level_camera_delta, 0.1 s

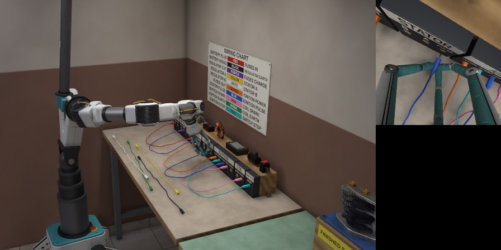R 89 941 2122, 34 93 12, 35 -1 -94, 5, tips 0 -19 198, 5 1 200, -2 1 198. Base. Camera 997, 0 34 94, 100 0 0

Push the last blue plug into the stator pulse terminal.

R510500505501502501520t500518494i471485484m524485486 B500500500
